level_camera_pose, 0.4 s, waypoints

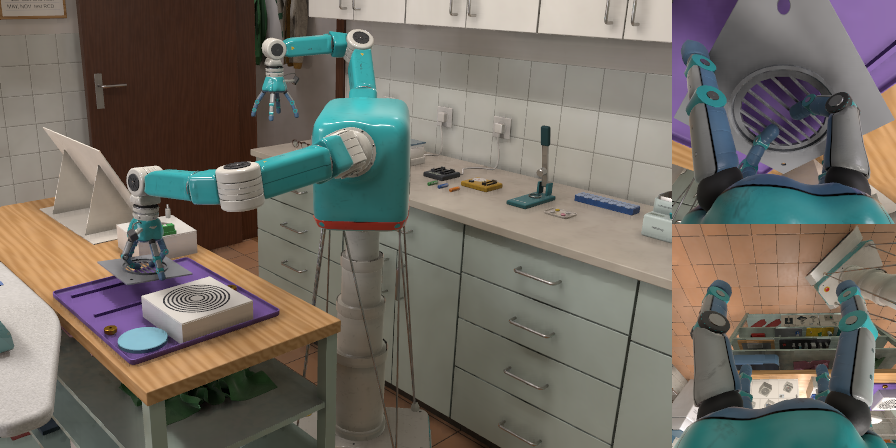R -199 422 2394, 0 100 0, -9 0 -100, 126, tips 0 -73 123, 72 0 123, 0 72 123, -72 0 123. L -449 656 1591, -7 100 -6, -76 -10 -64, 21, tips 0 17 111, 89 0 115, 0 -17 111, -88 0 115. Base. Camera 710, 0 32 95, 100 -1 0
R450606849500600500491500400126t500500500i500500500m500500500r500500500 L388664648493600494424490436021t500500500i500500500m500500500r500500500 B500500500

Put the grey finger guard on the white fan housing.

L386648659495600495423493437007t500488491i496500503m500518487r504500503
